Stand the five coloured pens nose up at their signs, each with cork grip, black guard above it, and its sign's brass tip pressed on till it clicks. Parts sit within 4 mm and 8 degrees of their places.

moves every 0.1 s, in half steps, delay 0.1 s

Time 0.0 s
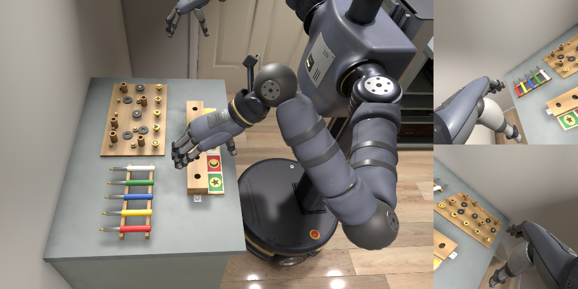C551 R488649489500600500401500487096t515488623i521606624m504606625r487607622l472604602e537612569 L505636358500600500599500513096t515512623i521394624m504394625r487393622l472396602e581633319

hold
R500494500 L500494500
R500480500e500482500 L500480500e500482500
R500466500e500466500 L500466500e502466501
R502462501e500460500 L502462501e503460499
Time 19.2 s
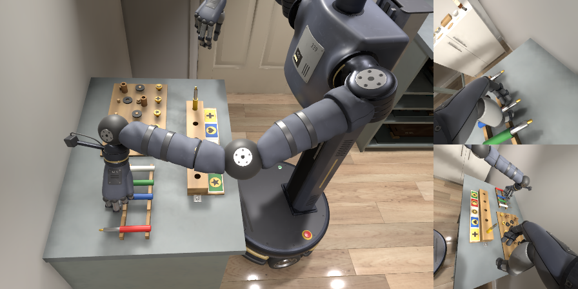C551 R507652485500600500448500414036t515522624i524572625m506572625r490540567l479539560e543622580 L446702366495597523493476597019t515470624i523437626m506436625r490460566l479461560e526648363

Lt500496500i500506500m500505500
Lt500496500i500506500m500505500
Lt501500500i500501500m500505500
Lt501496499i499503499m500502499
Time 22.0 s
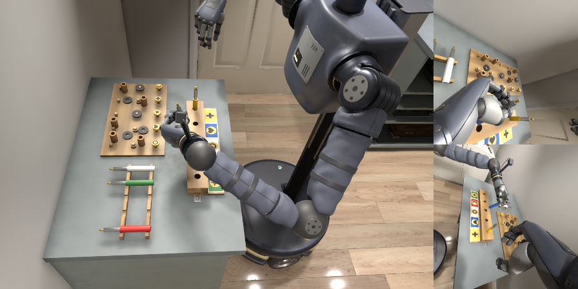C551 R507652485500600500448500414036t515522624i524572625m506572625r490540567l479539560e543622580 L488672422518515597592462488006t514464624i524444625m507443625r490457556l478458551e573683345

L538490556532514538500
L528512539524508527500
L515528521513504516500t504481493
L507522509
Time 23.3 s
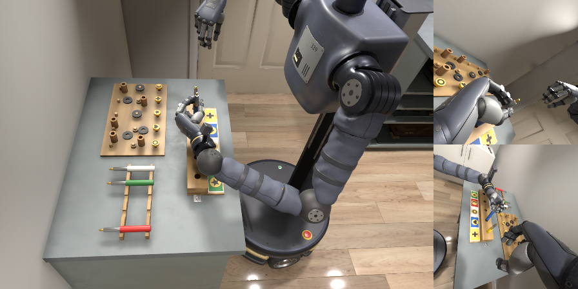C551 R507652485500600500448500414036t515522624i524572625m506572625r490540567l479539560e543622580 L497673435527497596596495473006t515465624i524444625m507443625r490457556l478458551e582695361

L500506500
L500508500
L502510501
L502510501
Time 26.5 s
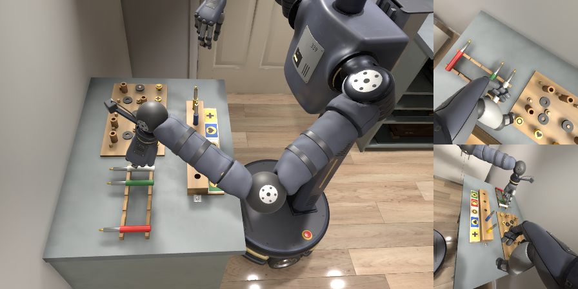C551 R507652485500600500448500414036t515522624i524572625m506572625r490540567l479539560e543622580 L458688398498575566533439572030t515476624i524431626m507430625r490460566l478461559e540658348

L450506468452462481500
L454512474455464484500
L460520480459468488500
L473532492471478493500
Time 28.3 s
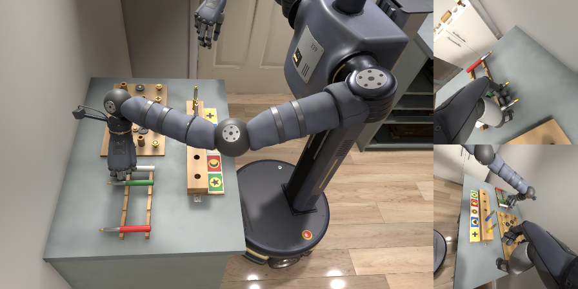C551 R507652485500600500448500414036t515522624i524572625m506572625r490540567l479539560e543622580 L444703391495597524493476597015t515469624i524440626m507439625r490460566l478461559e521647378

Lt500496500i500501499m500505500
Lt500501500m500506500
L499500502t500495499i499504499m500502499
Lt501488496i498509498m499505497r500499498l501499498
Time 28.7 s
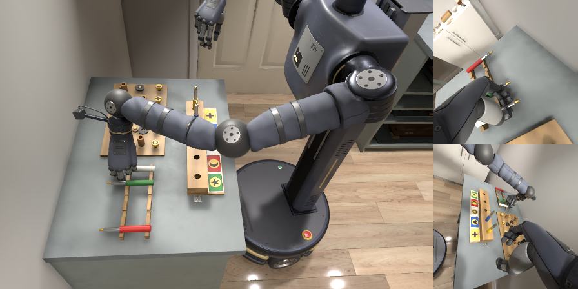C551 R507652485500600500448500414036t515522624i524572625m506572625r490540567l479539560e543622580 L444703390495597524493476597009t515467625i524442625m507443626r490460566l478461559e521647378

Lt502481493i498512497m499508495r500500497
Lt502481493i498511496m499509495r500500497l501499497
L500494500t502481493i498512496m499510495r500500497
L502474501502502501500r500500497l500500498
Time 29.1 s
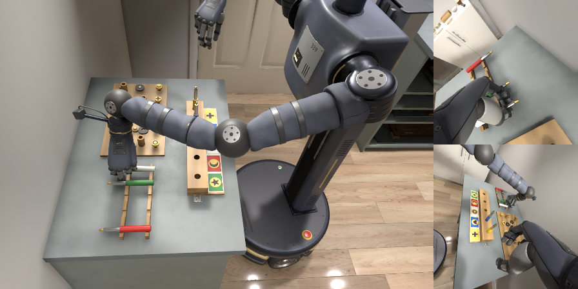C551 R507652485500600500448500414036t515522624i524572625m506572625r490540567l479539560e543622580 L444703391495597524493476597006t515465624i524444626m506443625r490460563l479460557e521647378

L506454502506506502500r500500497l500500498
L519450505517514505500i497510496r500500497l500500498e515498439
L532458510529522507500
L544466513539532511500t504480493r500499497l500499498
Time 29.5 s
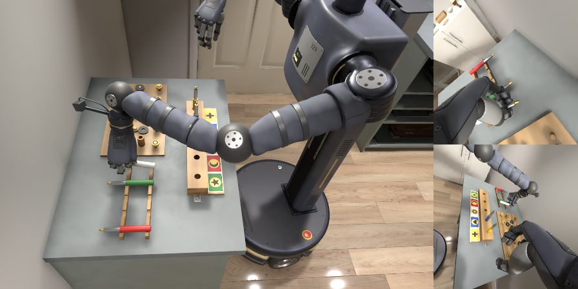C551 R507652485500600500448500414036t515522624i524572625m506572625r490540567l479539560e543622580 L446695392494595530499470595006t514465624i524445626m506443625r490460560l479460554e523647371

L551472518545538516500
L555476519548540519500
L556476522550542521500r499499499l500499498
L558474522549540523500
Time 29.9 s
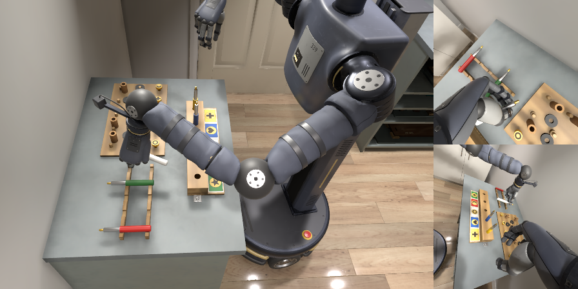C551 R507652485500600500448500414036t515522624i524572625m506572625r490540567l479539560e543622580 L456688397496580560527443578006t514465624i524445626m506443625r491459557l479459552e535655352

L557474524547538527500
L557474524546538531500r500498499
L557476524545536533500e580540467
L556476526546532537500e580540475
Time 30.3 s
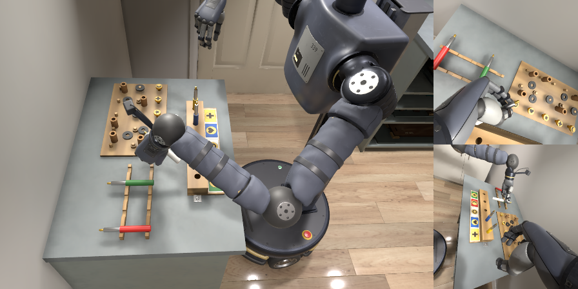C551 R507652485500600500448500414036t515522624i524572625m506572625r490540567l479539560e543622580 L469681403504554584559431542006t514465624i524445626m506443625r490458556l478458551e552665341

L556476526545530539500e577546489
L556476526542530540500
L554476527541526544500
L554476527542522546500
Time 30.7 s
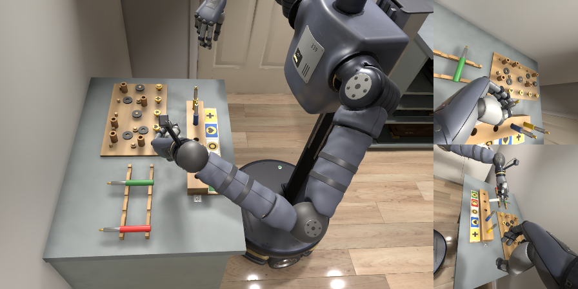C551 R507652485500600500448500414036t515522624i524572625m506572625r490540567l479539560e543622580 L482675410514527595584445503006t514465624i524445626m506443625r490457556l478458550e569675338

L554478527542520546500
L550482526536518544500
L543492523532514540500
L528512515521508528500
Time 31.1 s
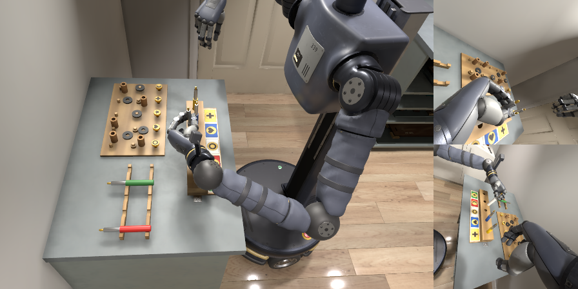C551 R507652485500600500448500414036t515522624i524572625m506572625r490540567l479539560e543622580 L494669416523504597595480478006t514465624i524445626m506444625r490457556l478458550e581686346

L516528508512504513500
L507520503506504507500
L502508501
hold
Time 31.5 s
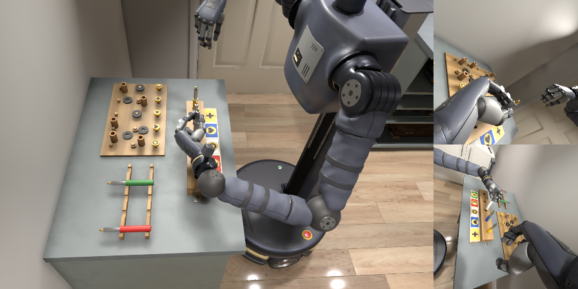C551 R507652485500600500448500414036t515522624i524572625m506572625r490540567l479539560e543622580 L499672418527496596596497472006t514465624i524445626m506444625r490457556l478458550e586692354

hold
L499504502502500494500
L499508502504500491500
L499508502503500493500
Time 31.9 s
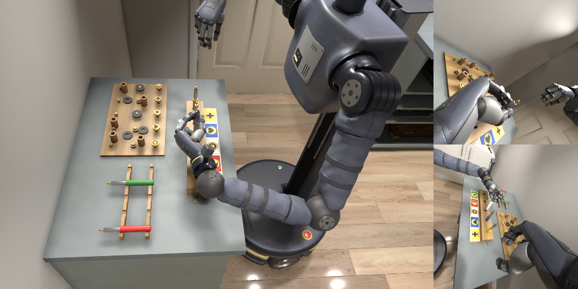C551 R507652485500600500448500414036t515522624i524572625m506572625r490540567l479539560e543622580 L498673418528495596596496472006t514465624i524445626m506444625r490457556l478458550e586692355

L500506500
L500506500
L500506500
L500508500
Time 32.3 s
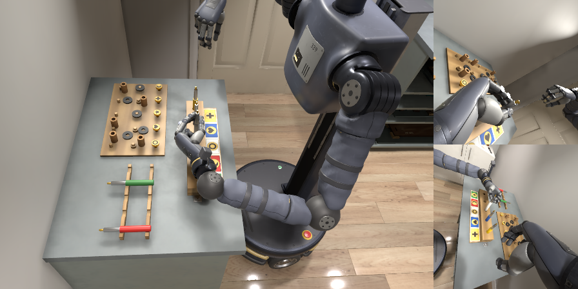C551 R507652485500600500448500414036t515522624i524572625m506572625r490540567l479539560e543622580 L498674418528493596596493472006t514465624i524445626m506444625r490457556l478458550e586693355

L500510500
hold
hold
hold
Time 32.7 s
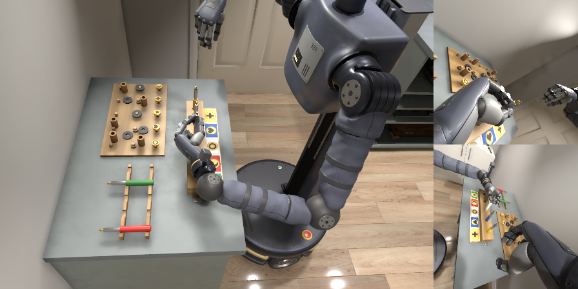C551 R507652485500600500448500414036t515522624i524572625m506572625r490540567l479539560e543622580 L498676418528493596596493472006t514465624i524445626m506444625r490457556l478458550e586693356

L500524500t502490497i499506498m500504498
L500546500t501500500i500501500m500501500
L502536501t500501500i500498500m500499500
L502514501t500502500i500497500m500497500
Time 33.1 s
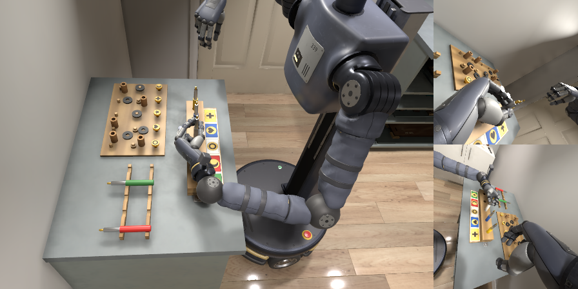C551 R507652485500600500448500414036t515522624i524572625m506572625r490540567l479539560e543622580 L498681418528493596596493472008t514466624i524445626m506443625r490457556l478458550e587694357

L500504500t500503500i500496500m500496500
Lt500507500i500490500m500492500r500501502l500501501
Lt501508500i500488500m500490500r500504504l500502505
L500498496t501505500r500501505l500501504
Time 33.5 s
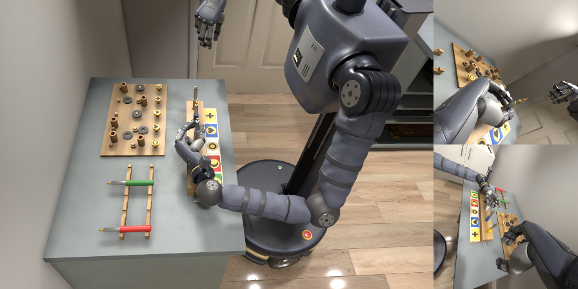C551 R507652485500600500448500414036t515522624i524572625m506572625r490540567l479539560e543622580 L498683418528493596596493472017t514471625i524439626m506438625r490457556l478458551e587694358

L492496476i500496500r500501503l501502504
L484496453497498497500r500499504l501501504
L473498438487494484500l501501504
L467500431477492472500r500499503
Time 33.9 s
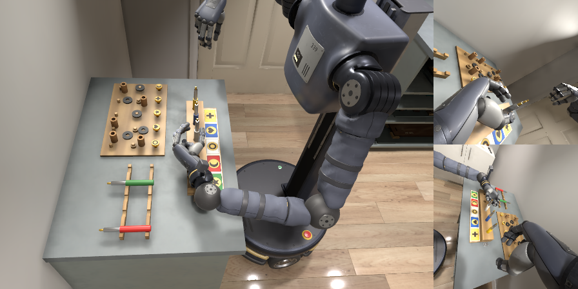C551 R507652485500600500448500414036t515522624i524572625m506572625r490540567l479539560e543622580 L497683413527494596596492473030t515476625i524430626m506431625r490459561l479461556e586693356

L459502428468488462500r500500502l500500502
L455504429462484455500
L452504430460482454500r500501501
L450502429459478456500r500501501
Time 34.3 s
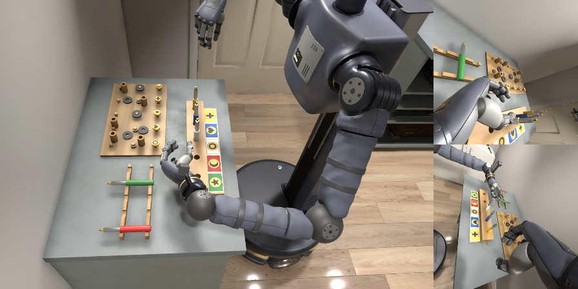C551 R507652485500600500448500414036t515522624i524572625m506572625r490540567l479539560e543622580 L487684397519510598591461487030t515476625i524430626m506431625r490459565l479461559e580681341

L451502427457476457500
L451502427456474459500
L451502427457470462500
L450504429456468464500
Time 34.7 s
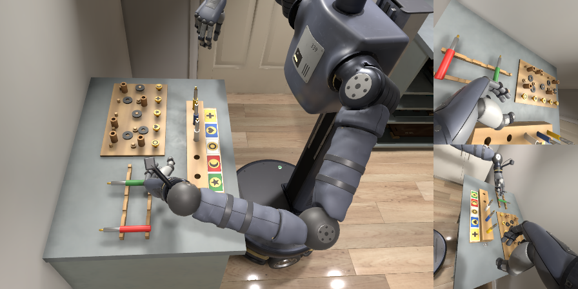C551 R507652485500600500448500414036t515522624i524572625m506572625r490540567l479539560e543622580 L476686381509536593573434519030t515476625i524430626m506431625r490460566l479461560e569667332

L450504431455466467500
L451502434454466469500
L453504434453464473500
L452504436452464475500
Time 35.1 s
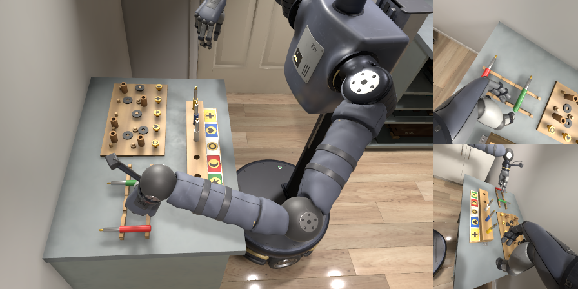C551 R507652485500600500448500414036t515522624i524572625m506572625r490540567l479539560e543622580 L465687364500564577544431558030t515476625i524430626m506431625r490460566l479461560e555655332

L451504438450462479500
L452506443452462481500
L456512448453464484500
L461518457458468488500
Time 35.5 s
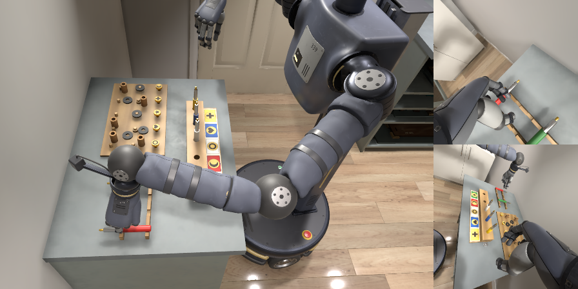C551 R507652485500600500448500414036t515522624i524572625m506572625r490540567l479539560e543622580 L454689348495588547512453588030t515476625i524430626m506431625r490460566l479461560e540646341

L473532476471480493500
L483542493483490495500
L493530502492496499500
L499512504
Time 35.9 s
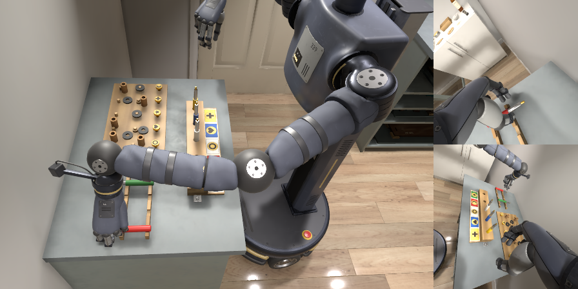C551 R507652485500600500448500414036t515522624i524572625m506572625r490540567l479539560e543622580 L448695341495597525494475597030t515476625i524430626m506431625r490460566l479461560e530643352

L501504503500500500500
hold
hold
hold
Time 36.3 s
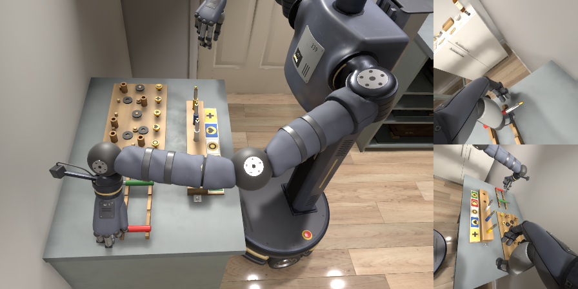C551 R507652485500600500448500414036t515522624i524572625m506572625r490540567l479539560e543622580 L447697341495597523493476597030t515476625i524430626m506431625r490460566l479461560e529643353

hold
L501520503t500494500i500507500m500505500
L502536507
L502532507t500495500i500508499m500505500
L500520506t500495500i500508499m501505500
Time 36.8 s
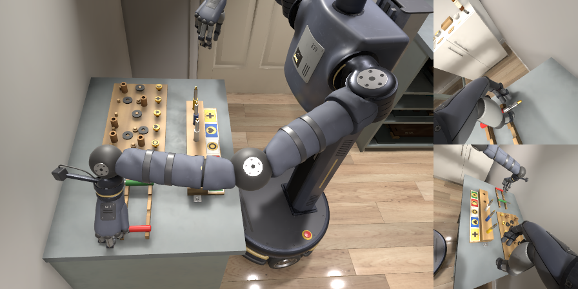C551 R507652485500600500448500414036t515522624i524572625m506572625r490540567l479539560e543622580 L448701342495597524493476597022t515471625i524436626m506434626r490460566l479461560e530645354

Lt500495500m501505500
L499502502t500495500i500505500m500505500
L500500500t500495500i499500500m500506500
Lt500500499m500506500
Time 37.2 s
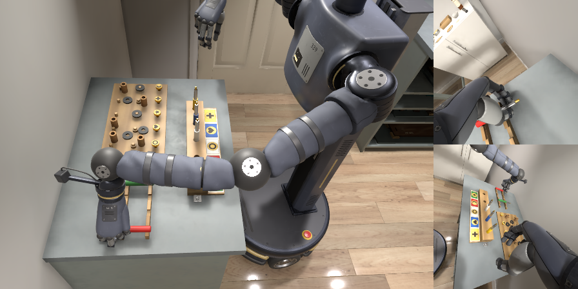C551 R507652485500600500448500414036t515522624i524572625m506572625r490540567l479539560e543622580 L447703343495597524493476597011t515466625i524442626m507440626r490460566l479461560e529646355

Lt500496499i499504499m500502499
Lt501488496i499508498m499505497r500500498l500500498
Lt502480493i499510496m499508495r500500497l501500497
Lt502478492i498511496m499509495
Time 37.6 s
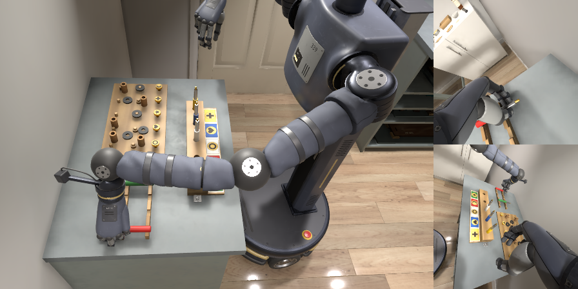C551 R507652485500600500448500414036t515522624i524572625m506572625r490540567l479539560e543622580 L447703342495597524493476597008t515465624i524443626m506442626r490460565l478461559e529646355

Lr500500497l501499497
L500496500502500501500r500500497
L502474501502502501500l500500498
L507454505506504502500r500500497l500500498
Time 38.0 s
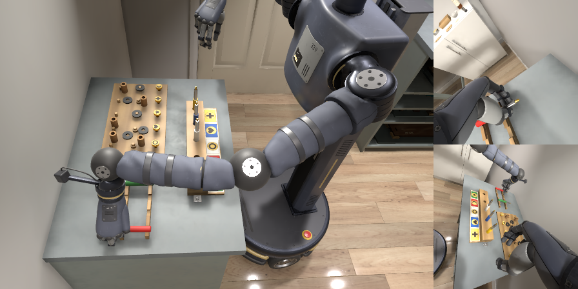C551 R507652485500600500448500414036t515522624i524572625m506572625r490540567l479539560e543622580 L447703343495597524493475597007t515464624i524443626m506442625r490460561l479460555e530646355

L517450517517514505500e527492453
L531456529531524508500r500499497l500499498e546504436
L543464538541532512500e563518432
L551472546547538516500
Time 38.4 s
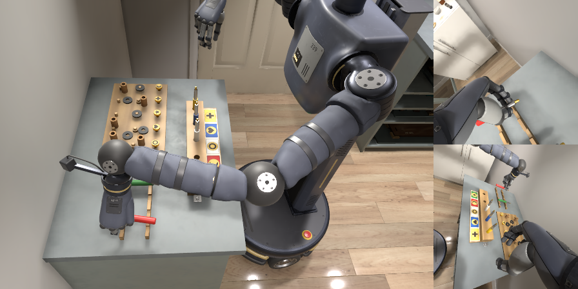C551 R507652485500600500448500414036t515522624i524572625m506572625r490540567l479539560e543622580 L452692348494591541508460591007t514464624i524443626m506442625r490459558l479460553e536645345

L553476551548540519500t503480492r499499499l500499499
L552474553550538521500
L554474555549538523500
L554476555547538527500m500510495r500499499l500499499
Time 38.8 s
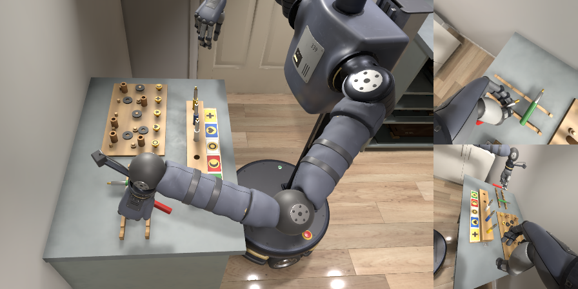C551 R507652485500600500448500414036t515522624i524572625m506572625r490540567l479539560e543622580 L464686361498570571539435565007t514464624i524443626m506442625r490458557l478459552e551652333

L554476555548536531500
L555474558547534533500
L555474558546532537500
L552476559545530539500
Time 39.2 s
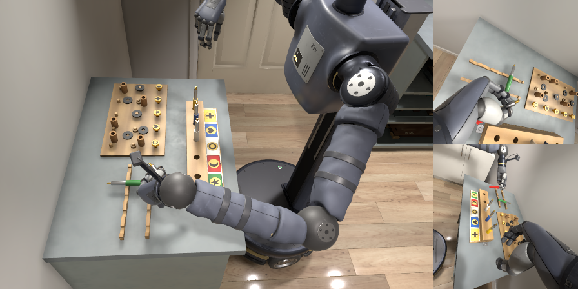C551 R507652485500600500448500414036t515522624i524572625m506572625r490540567l479539560e543622580 L476679374507543590569432527006t514464624i524443626m507442625r490457556l478458551e567661329

L552478559542528540500t504481493i498511496r500499500
L553476562542524542500
L552476559541522544500
L550478558540520546500
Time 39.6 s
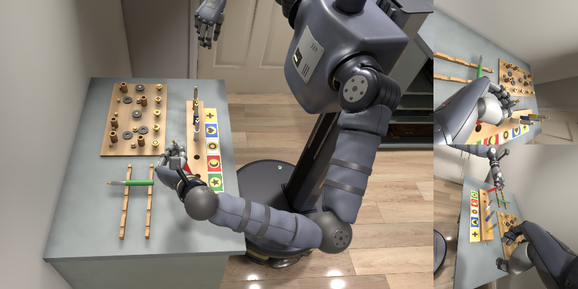C551 R507652485500600500448500414036t515522624i524572625m506572625r490540567l479539560e543622580 L488673388516517597589455493007t515464624i524443626m507442625r490457556l478458551e579672332

L547482555539516543500
L541490548532512538500
L528512532521508528500
L515528517513506516500
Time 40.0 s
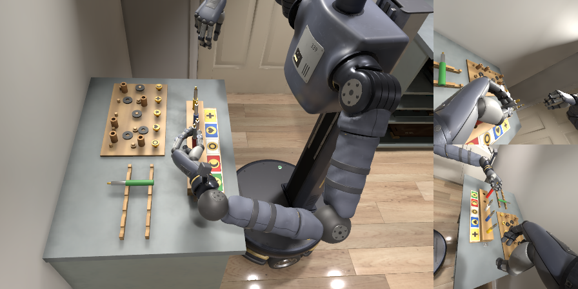C551 R507652485500600500448500414036t515522624i524572625m506572625r490540567l479539560e543622580 L498669399525498597596489475007t515464624i524443626m507442625r490457556l478458551e587685343

L506522507
L501508503
hold
hold
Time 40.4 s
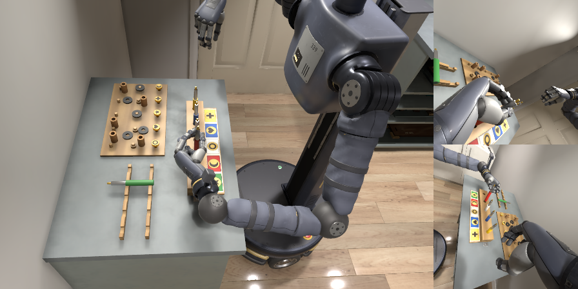C551 R507652485500600500448500414036t515522624i524572625m506572625r490540567l479539560e543622580 L500673401527495596596494473007t515464624i524443626m507442625r490457556l478458551e589689348

L502504501503500499500
L503508499507500498500
L503508499
L500506500
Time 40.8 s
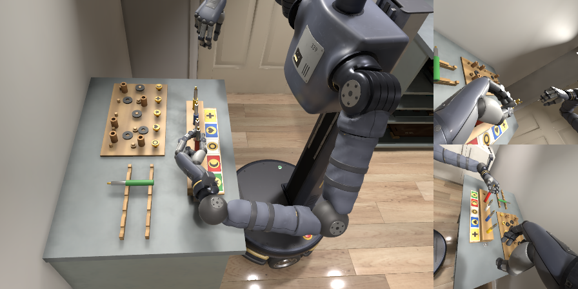C551 R507652485500600500448500414036t515522624i524572625m506572625r490540567l479539560e543622580 L500674401527492596596494472007t515464624i524443626m507442625r490457556l478458551e589690349

L500506500
L500506500
L500508500t505481493
L500508500
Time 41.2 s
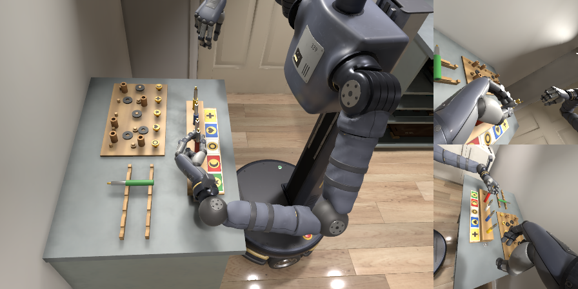C551 R507652485500600500448500414036t515522624i524572625m506572625r490540567l479539560e543622580 L500675401527492596596494473007t515464624i524443626m507442625r490457556l478458551e589690350

L500506500
hold
hold
hold
L502524501t502490497i499506498m499505498
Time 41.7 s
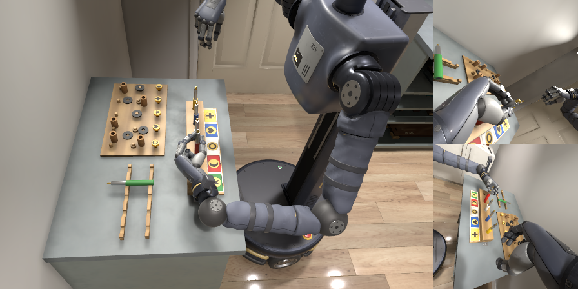C551 R507652485500600500448500414036t515522624i524572625m506572625r490540567l479539560e543622580 L500676401527492596596494472007t516464624i524443626m507442625r490457556l478458551e589690350

L502546501t501500500i500501500m500501500
L500536500t500501500i500498500m500499500
L500516500t500502500i500497500m500497500
Lt500503500i500496500m500496500
